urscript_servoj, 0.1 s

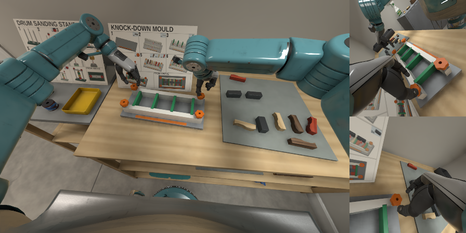R joints 104 15 -98 91 64 -103 124, 560 -94 930, 0 1 -100, 65 -76 -1, 27, tips 15 18 124, 15 76 125, 6 43 74. L joints 91 33 -71 51 112 -92 -83, 590 237 930, -1 0 -100, 20 98 0, 26, tips 16 -18 124, 16 -75 125, 6 -43 74. Torso joints 247. Base. Camera 168 9 1290, 56 4 -82, 7 -100 0
servoj([1.8198, 0.2579, -1.7188, 1.5889, 1.1084, -1.7999, 2.1558]) # right
rq_move(184) # right
set_thumb([0.015, 0.018, 0.124]) # right
set_index([0.015, 0.076, 0.125]) # right
set_middle([0.006, 0.043, 0.074]) # right
servoj([1.5824, 0.5803, -1.2471, 0.8907, 1.9594, -1.5996, -1.4534]) # left
rq_move(186) # left
set_thumb([0.016, -0.018, 0.124]) # left
set_index([0.016, -0.075, 0.125]) # left
set_middle([0.006, -0.043, 0.074]) # left
set_torso([0.247])
set_base([0.000, 0.000, 0.0000])

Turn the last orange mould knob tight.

servoj([1.8190, 0.2586, -1.7191, 1.5888, 1.1076, -1.7987, 2.1556]) # right
set_index([0.015, 0.075, 0.125]) # right
servoj([1.5824, 0.5788, -1.2476, 0.8895, 1.9589, -1.5991, -1.4540]) # left
rq_move(185) # left
set_index([0.016, -0.074, 0.125]) # left
set_middle([0.006, -0.043, 0.075]) # left
set_base([-0.028, -0.029, -0.0012])
